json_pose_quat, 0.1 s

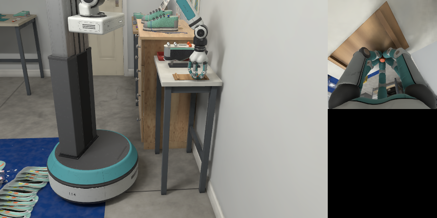R 663 47 836, 0 0 -100, 34 -94 0, 14, tips 0 -15 145, 15 -5 145, 10 12 145, -9 12 145, -14 -5 145. Camera 830 -1531 1379, -20 88 -43, 97 23 3
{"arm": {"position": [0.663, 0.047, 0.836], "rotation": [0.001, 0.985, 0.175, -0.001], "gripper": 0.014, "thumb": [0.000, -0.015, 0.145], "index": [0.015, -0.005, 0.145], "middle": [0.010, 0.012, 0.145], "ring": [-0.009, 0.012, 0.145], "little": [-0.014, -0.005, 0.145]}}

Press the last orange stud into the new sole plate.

{"arm": {"position": [0.663, 0.047, 0.837], "gripper": 0.000, "thumb": [0.000, -0.007, 0.141], "index": [0.003, -0.001, 0.138], "middle": [0.002, 0.003, 0.138], "ring": [-0.001, 0.001, 0.138], "little": [-0.002, 0.000, 0.138]}}
